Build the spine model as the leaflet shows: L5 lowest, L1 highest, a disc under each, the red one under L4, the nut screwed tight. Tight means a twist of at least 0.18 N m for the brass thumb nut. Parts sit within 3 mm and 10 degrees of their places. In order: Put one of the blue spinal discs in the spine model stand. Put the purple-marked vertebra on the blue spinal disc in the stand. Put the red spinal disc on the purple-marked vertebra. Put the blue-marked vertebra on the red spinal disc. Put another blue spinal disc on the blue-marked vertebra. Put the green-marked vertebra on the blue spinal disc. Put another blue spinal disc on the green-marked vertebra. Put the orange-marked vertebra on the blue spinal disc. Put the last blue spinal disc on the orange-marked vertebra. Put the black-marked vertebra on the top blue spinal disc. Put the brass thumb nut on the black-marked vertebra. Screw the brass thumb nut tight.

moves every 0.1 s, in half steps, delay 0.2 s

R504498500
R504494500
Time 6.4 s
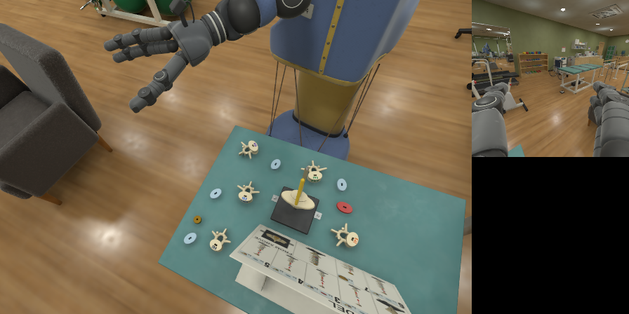C560 R438580347412507453453504588152t500408677i515590678m485590678e508476432

R503484501e497490497
R503472501e496478495
R504462500e497466493
R504454500e495460498
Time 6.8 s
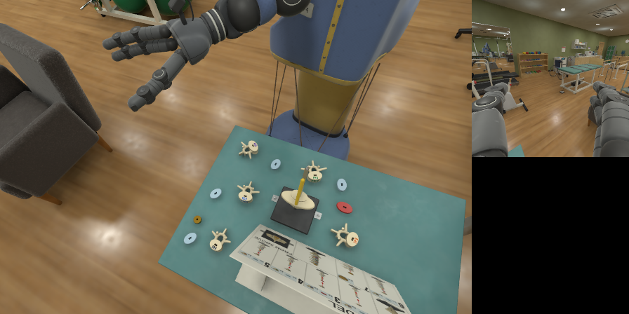C560 R438578347412507453453504588152t500408677i515590678m485590678e508475433

R503444501e493454505
R503444501e492454508
R504450500e495456502
R504456500e497460497
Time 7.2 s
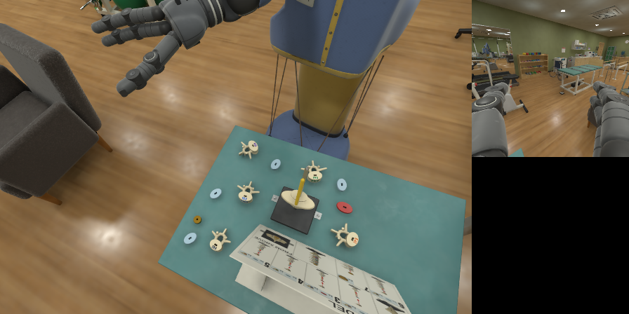C560 R438568347412507453453504588152t500408677i515590678m485590678e507466433

R504456500e496460495
R504454500e496460495
R503454501e496460495
R503454501e497460497
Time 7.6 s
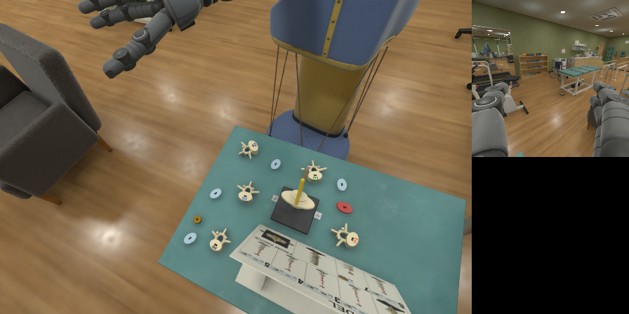C560 R438558346412507453453504588152t500408677i515590678m485590678e507457434

R505458502e498462495
R505460502e497462493
R504456500e496460495
R502454499e495460498
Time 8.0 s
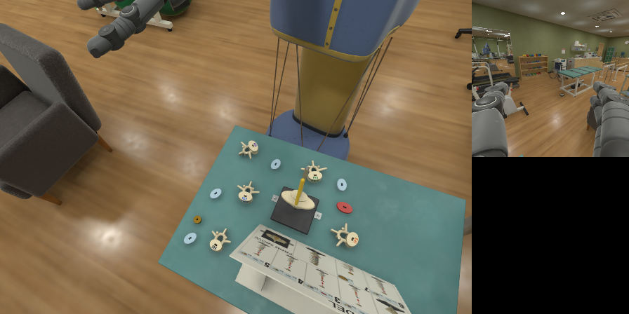C560 R438549347412507453453504588152t500408677i515590678m485590678e507447434

R503456501e496462495
R504456500e496460495
R504456500e498460495
R504462500e497464488
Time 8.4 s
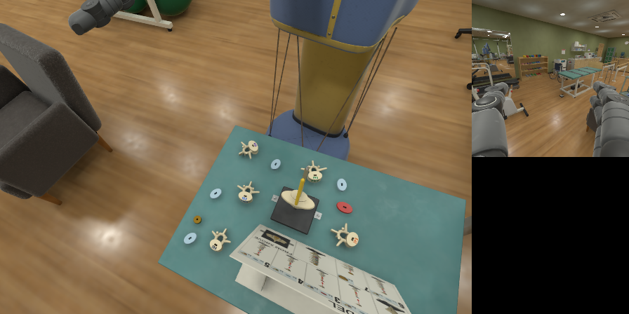C560 R438540347412507453453504588152t500408677i515590678m485590678e507439434

R505474502e499472483
R504486500e499486487
hold
hold
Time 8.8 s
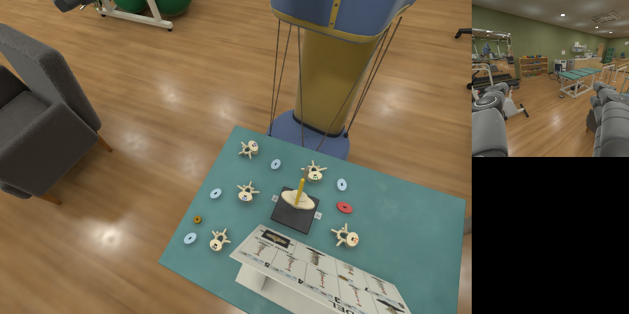C560 R438534347412507453453504588152t500408677i515590678m485590678e508430432

hold
hold
hold
B497506501
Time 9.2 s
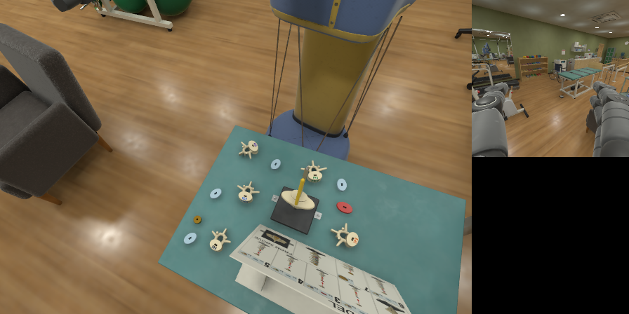C560 R438534347412507453453504588152t500408677i515590678m485590678e508430432

B492518502
R511494500 B487531503
B485536504
B486531503
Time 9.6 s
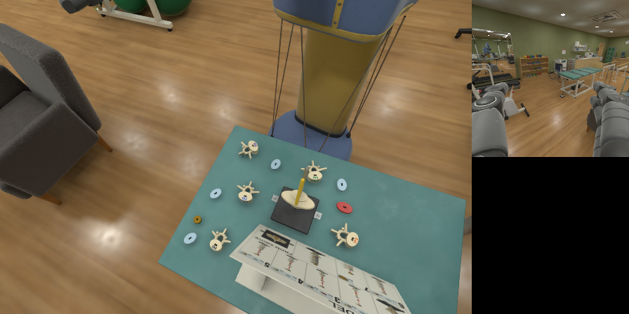C560 R442534345412507452453505588152t500408677i515590678m485590678e512430431

B491519502
hold
hold
hold
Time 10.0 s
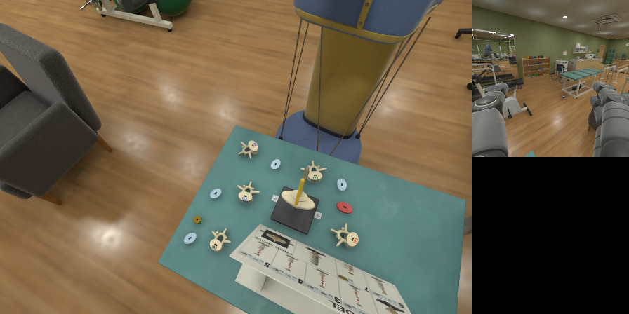C560 R459533341413506452452504588152t500408677i515590678m485590678e525430428

hold
hold
R514494498
hold
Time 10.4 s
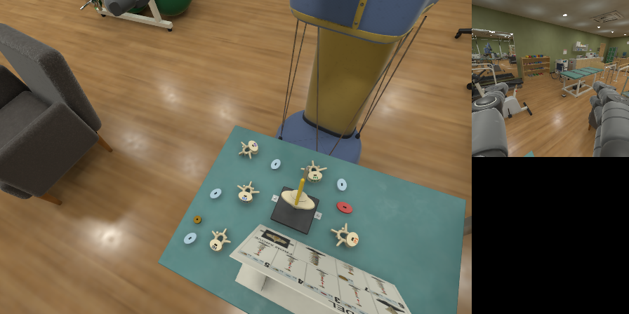C560 R455534342413507452452504588152t500408677i515590678m485590678e525430428

hold
hold
hold
hold
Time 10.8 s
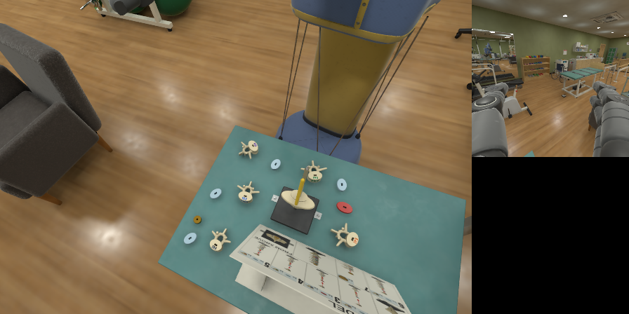C560 R456534341413507452452504588152t500408677i515590678m485590678e525430428

hold
hold
hold
R505506502499502498500t500505500i500495500m500495500
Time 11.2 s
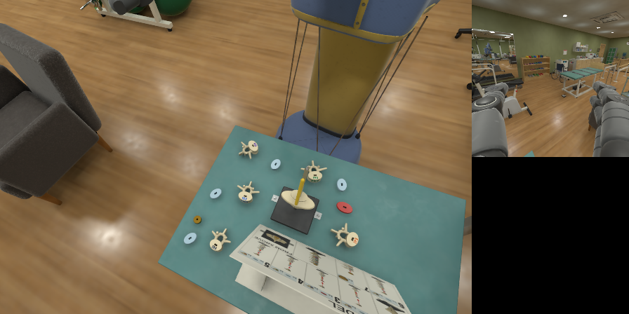C560 R456534341413507452452504588152t500408677i515590678m485590678e525430428

R510518504500504496500t500512500i500488500m500488500
R519534503500508489500t500511500i500489500m500489500
R526552504500514485500t500510499i500490499m500490499
R533568506500518480500t500507499i500490499m500490499e505524456
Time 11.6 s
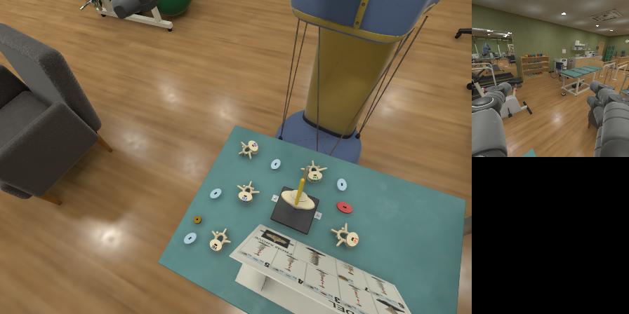C560 R457537342412509453454506589142t500417677i515581679m485581679e525431426

R535578507500518478500t500506500i500489500m500489500e504528453
R536580509499520477500t500506500i500488500m500488500e493528453
R536582509501520476500t500507500i500488500m500488500e464534450
R536582509501520476500t500508500i500488500m500488500e453536450
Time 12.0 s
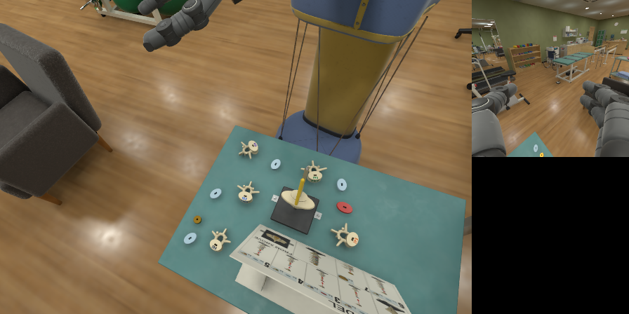C560 R463553343409522464466512593120t500426677i515568678m485568678e527435418

R532584508498520475500t500508500i500488500m500488500e461536454
R534584507498520475500t500508500i500488500m500488500
R536582509499520477500t500509500i500488495m500488495
R536578509499518477500t500509500i500488490m500488490
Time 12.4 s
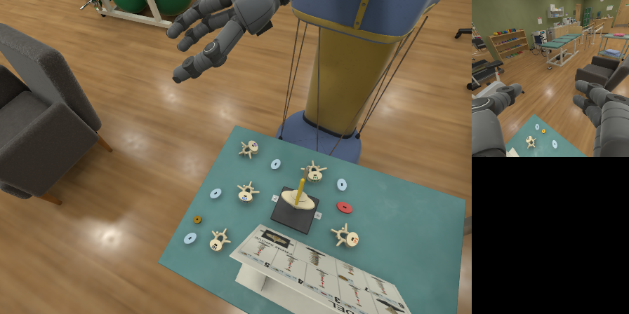C560 R470571345410538477483518597095t500436677i515553678m485553678e521442408

R532576508499516477500t500510500i500487483m500487483e446540464
R532576508499518477500t500509500i500496493m500496493e434546463
R532582508498518475500t500512493i500497493m500497493e439548463
R532584508498518475500t500512487
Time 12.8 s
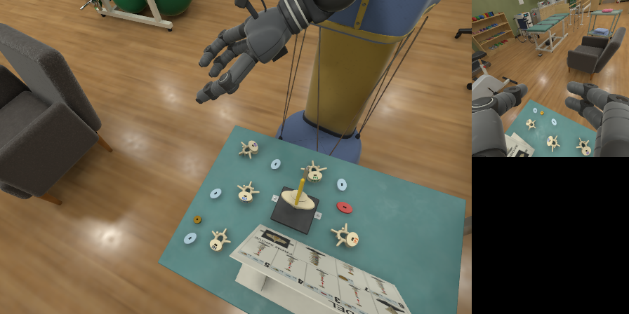C560 R477589347416553489499520598067t500447677i515536665m485536665e513450399

R534582509498518475500t500511484i500498496m500498496
R534582509498518475500t500509494i500497498m500497498
R534584509496516476500t500498502i500500499m500500499e441550473
R533584510495516474500t500500499e440552477
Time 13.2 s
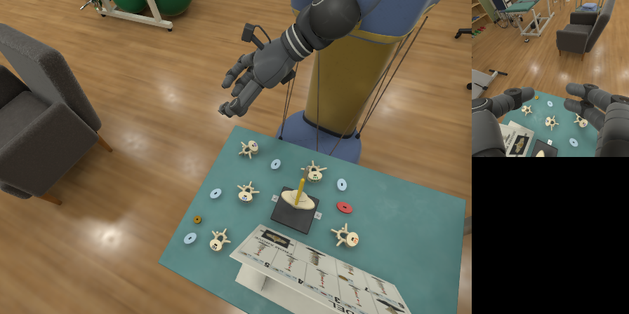C560 R484608349426567499516520597050t500462662i515534660m485534660e502460392

R533582510495516474500t500502497i500499500m500499500e435554480
R533582510495516474500t500507498i500495499m500495499e431558481
R533584510495516474500t500500498i500501500m500501500e430562484
R533584510495516474500t500498497i500502500m500502500
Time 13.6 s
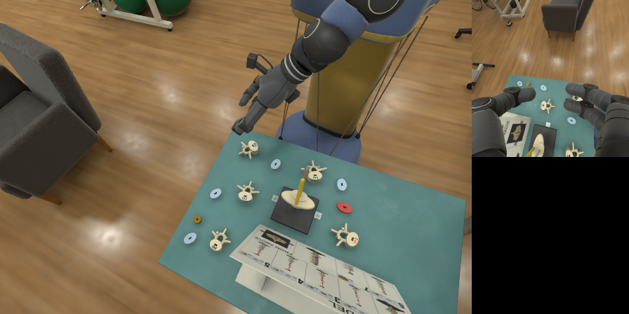C560 R491627351439579505532519593047t500464661i515534660m485534660e490471386

R533582510495514474500
R531584511494514475500
R531584511494514475500e430572495
R533584510494514475500
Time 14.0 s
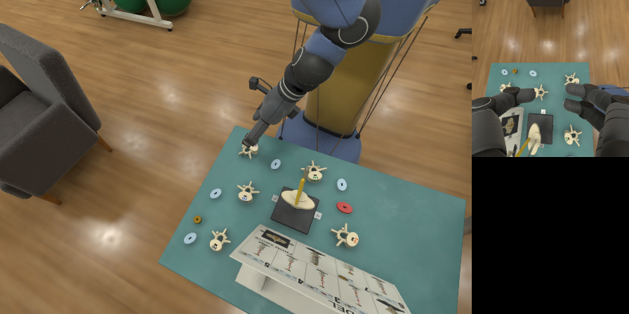C560 R497645353455589508545514588048t500464659i515534660m485534660e477485383

R533584510492514475500
R531584513492514475500
R531584513492512475500e429584511
R531584511492512475500e432584514
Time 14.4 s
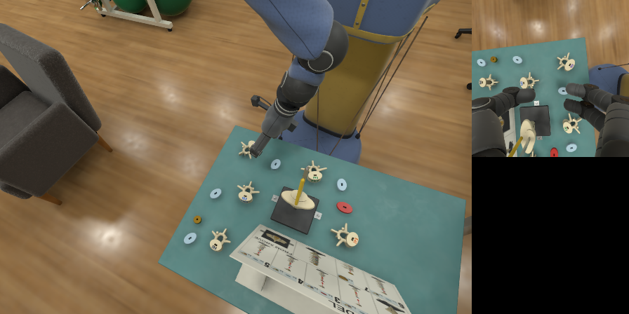C560 R504664355473596508557510582048t500464658i515534660m485534660e463500381

R531584511490512476500e430588519
R528582510491510478500e418612528
R524582510492508482500e406640540
R517578508494506485500e419642541
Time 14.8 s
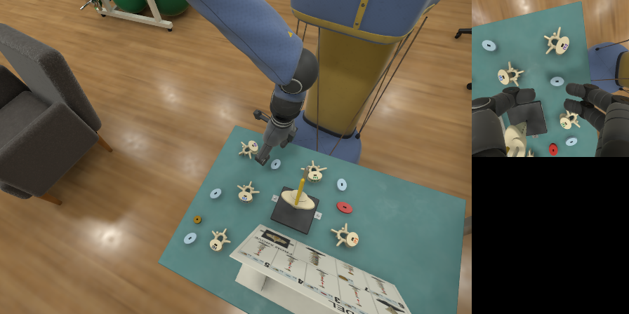C560 R511683358490599504565504576048t500464658i515534660m485534660e450518383

R511568506494504492500e441622536
R508548503e463594526
R505530502497500499500e477564518
R504514500e485534511
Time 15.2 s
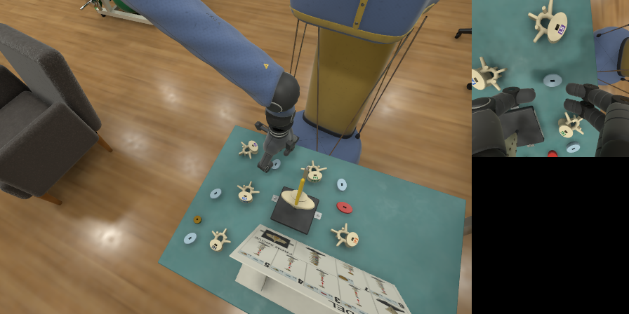C560 R514699359499600501568500573048t500464658i515534660m485534660e435546389

R503504501
hold
hold
hold
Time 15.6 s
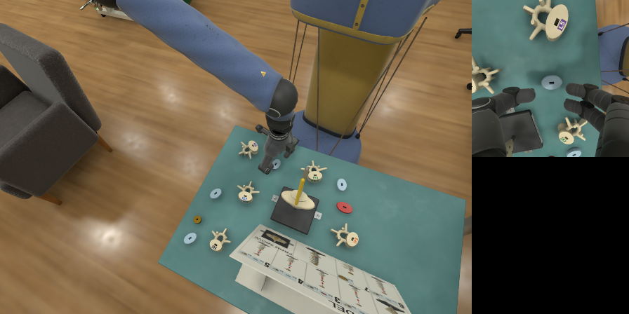C560 R514702359500600500568500573048t500464658i515534660m485534660e432555392

hold
R503496501
R504494500
hold
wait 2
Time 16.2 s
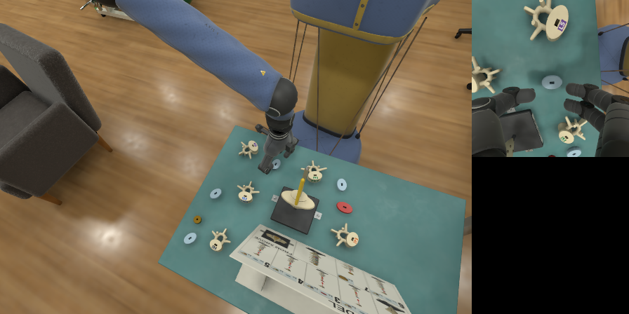C560 R514702359500600500568500573048t500464658i515534660m485534660e432554392

R503508501
R504518500
R505528502
R504536500500502500500
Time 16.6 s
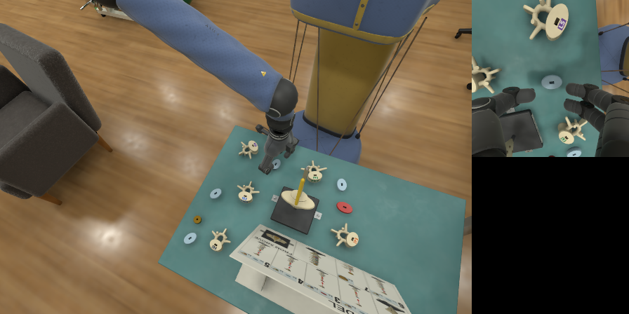C560 R514703359500600500568500573048t500464658i515534660m485534660e432555392

R505538502
R503532501
R503524501
R503516501
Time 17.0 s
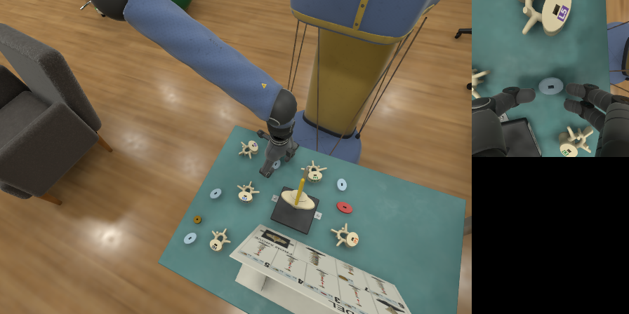C560 R515711359500600500569500572048t500464658i515534660m485534660e433561391

hold
hold
hold
R503498501500498500500t500508500i500492500m500492500
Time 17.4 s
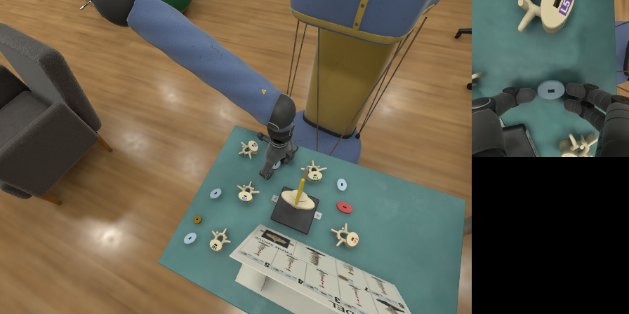C560 R515714359500600500569500572048t500464658i515534660m485534660e433564391

Rt500501500i500499500m500499500
R502500499500500500500t500502499i500498500m500498500
Rt500505498i500496499m500497499
R503498501t500507498i500494499m500495499
Rm500495499
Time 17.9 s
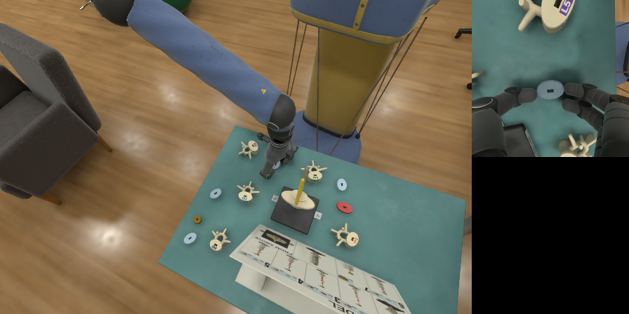C560 R515714359500600500568500573043t500466658i515532660m485532660e433564391

Rt500505499i500493498
Rt500505499m500498500e500496500
R502490499i500492498m500498500
R502478499
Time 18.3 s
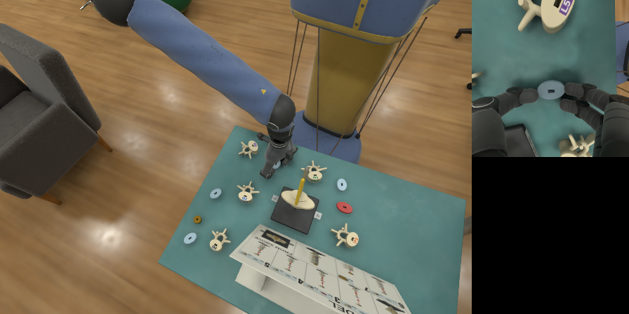C560 R515714359500600500569500573038t500469658i515532660m485527659e433565391

R503460501
R503444501t500506498i500491498m500499500
R502448499
R502462499e498470501
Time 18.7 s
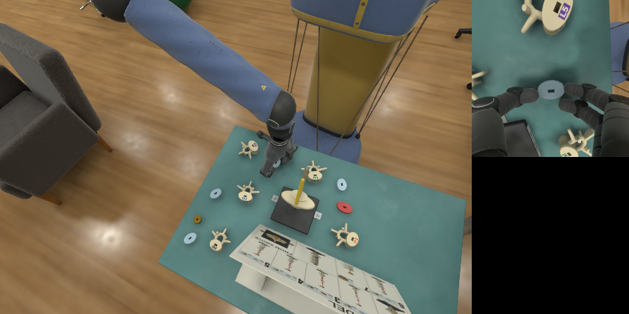C560 R515710359500600500569500573037t500469658i515532660m485525659e433561391

R502478499
hold
hold
hold
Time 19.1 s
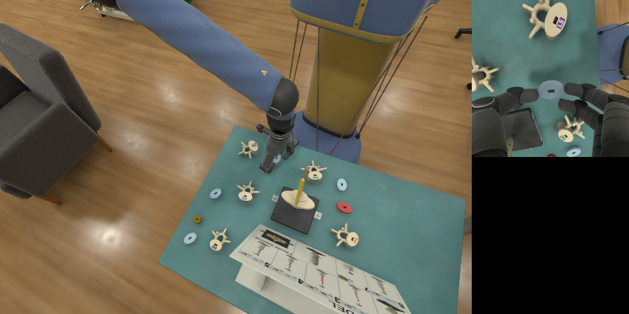C560 R515702359500600500569500573036t500469659i515531661m485524659e432554392

R503486501
R504470498500502500500
R505446491500510500500
R505428487500518500500
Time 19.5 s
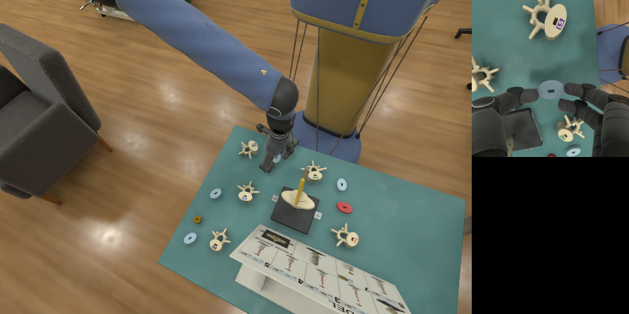C560 R515701359500600500569500573036t500469659i515532661m485524659e432553392

R505416481501526502500e497446508
R507412475501532502500e503440503
R509412470500536500500e504444505
R509416470500538500500e501450508
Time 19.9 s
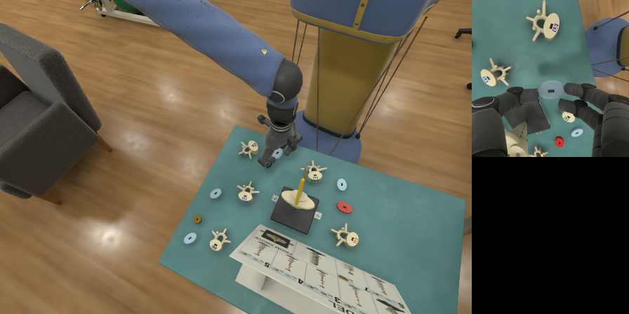C560 R515687356500600500577500564036t500469659i515531661m485524659e431544393

R508420473502536499500e503458507
R507416471502536499500e502452510
R507418471500536500500
R507420471501536502500
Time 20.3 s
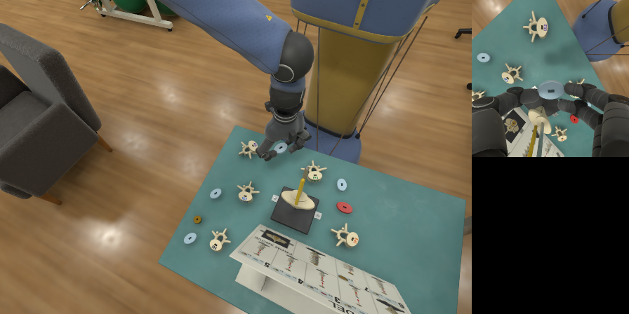C560 R517669350500600499591500541036t500469659i515531661m485524659e432532395

R509420470501536502500
R510420467500536500500
R508424468500536500500e510460504
R509426464500536500500e515462500
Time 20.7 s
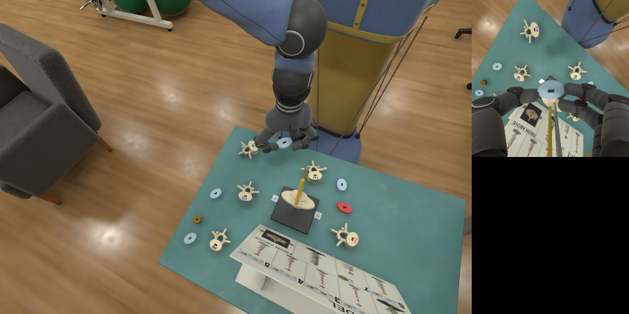C560 R518651344500600500599500515036t500469659i515531661m485524659e433523396

R510430461500536500500e523456497
R511434459500536500500e532434499
R511440454500536500500e535438496
R513446449500536500500
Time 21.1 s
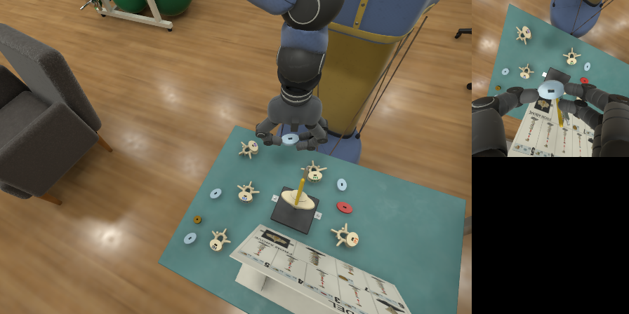C560 R519636336500600499599500487036t500469659i515531661m485524659e437513396

R514460440500536500500
R513476429500536500500
R515492428498532501500
R514504435499528503500
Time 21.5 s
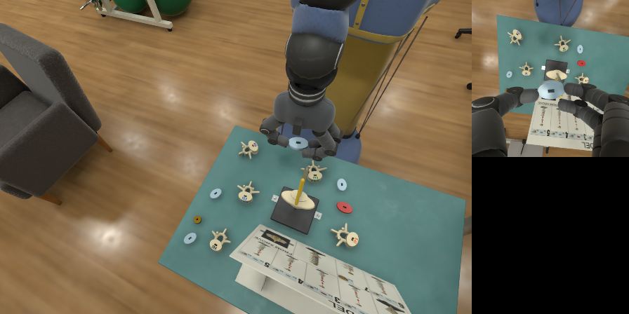C560 R521625325500600500592500461036t500469659i515531661m485524659e444504394

R511514459499518503500
R507520482498508501500
R503512497
hold
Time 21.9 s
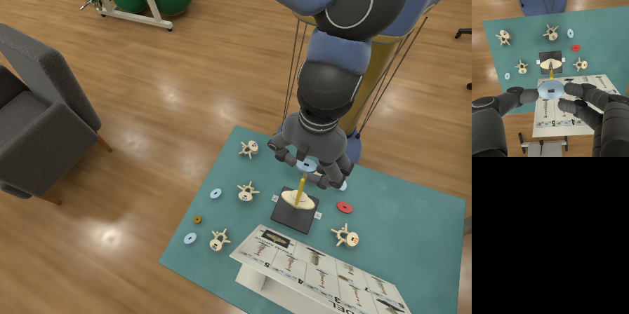C560 R524626312499600500582501443036t500469659i515531661m485524659e451507386

hold
hold
hold
hold
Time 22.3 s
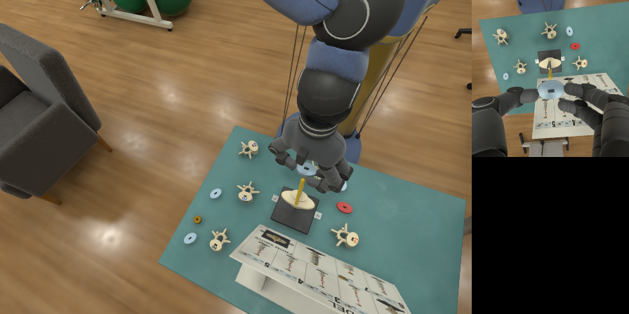C560 R524627311500600499582500443036t500469659i515531661m485524659e451509386

R506506508
R509512516e497508499
R511518521e496510500
R514520522e493514499
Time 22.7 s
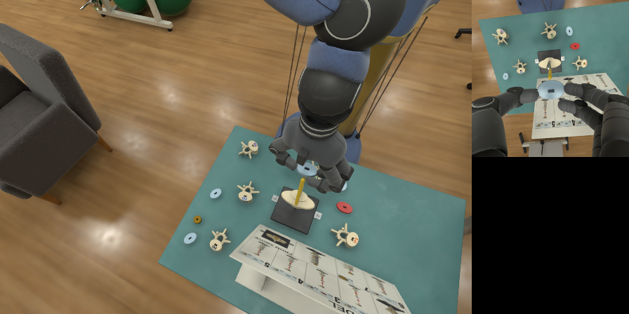C560 R524628312499600499582500443036t500469659i515531661m485524659e451509386

R514524522e492518497
R510522519502500499500
R508520514
R505514507
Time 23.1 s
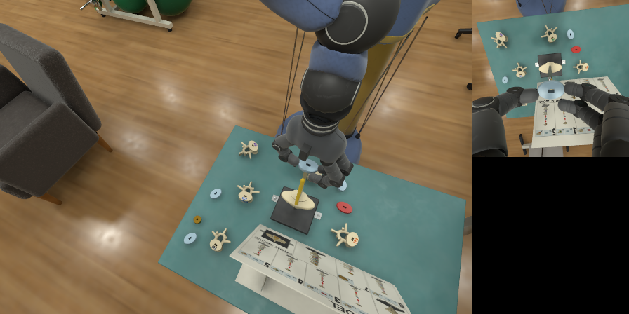C560 R526633316499600499582500443036t500469659i515531661m485524659e450511386

R503512503
R503510501
hold
hold
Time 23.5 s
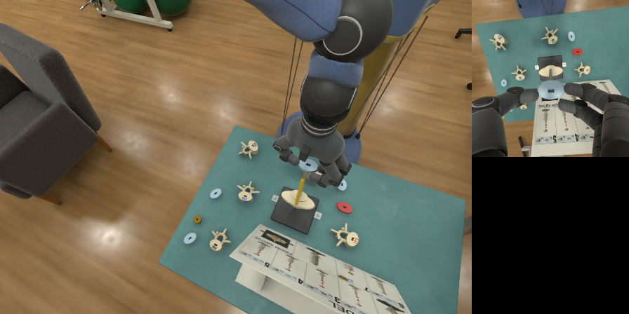C560 R527637318500600500582500443036t500469659i515531661m485524659e449514385

hold
R503502501
R503508501501502502500
R503512501
